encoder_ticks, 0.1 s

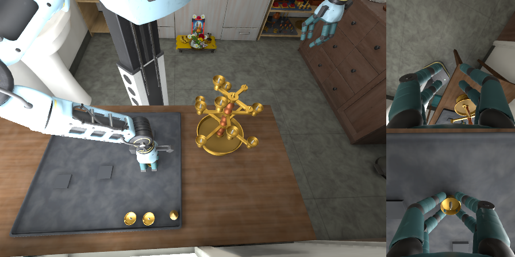R joints 49 73 -108 111 49 -45 107, 275 -331 36, 0 0 -100, 65 -76 0, 14, tips 18 -16 131, 19 15 132, -19 17 131, -19 -16 131. L joints 99 64 -109 88 -86 79 -5, 502 379 299, 0 0 -100, 88 -47 0, 32, tips 19 24 131, 19 -24 131, -19 -24 131, -19 24 131. Torso joints 851. Base. Camera 527 -448 686, -29 44 -85, 79 61 5
2610,2878,822,3307,2600,1535,3265,14,18,-16,131,19,15,132,-19,17,131,-19,-16,131,3175,2779,811,3054,1074,2951,1994,32,19,24,131,19,-24,131,-19,-24,131,-19,24,131,851,0,0,2048

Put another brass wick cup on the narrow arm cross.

2611,2878,822,3307,2601,1535,3264,7,18,-12,130,19,9,130,-19,12,129,-19,-13,130,3175,2779,811,3054,1074,2951,1994,32,19,24,131,19,-25,131,-19,-24,131,-19,25,131,851,0,0,2048
